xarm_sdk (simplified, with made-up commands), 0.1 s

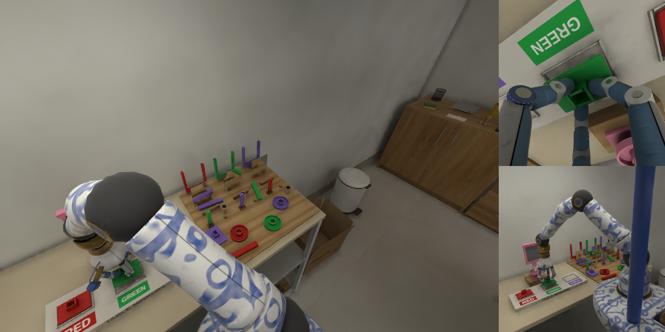R 491 245 926, 0 -1 -100, 87 50 0, 20, tips 0 -19 146, 15 8 145, -16 9 145. Base. Camera 9 102 1618, 62 -45 -65, -59 -81 0
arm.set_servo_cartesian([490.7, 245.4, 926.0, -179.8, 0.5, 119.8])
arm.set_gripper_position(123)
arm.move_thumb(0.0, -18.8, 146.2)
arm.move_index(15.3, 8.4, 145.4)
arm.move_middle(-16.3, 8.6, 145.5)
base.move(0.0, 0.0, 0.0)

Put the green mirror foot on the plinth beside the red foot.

arm.set_servo_cartesian([487.7, 246.1, 919.7, -179.4, 0.7, 120.0])
arm.set_gripper_position(35)
arm.move_thumb(0.0, -10.7, 142.9)
arm.move_index(9.2, 3.9, 142.4)
arm.move_middle(-8.8, 2.4, 141.5)
base.move(0.0, -0.2, 0.0)
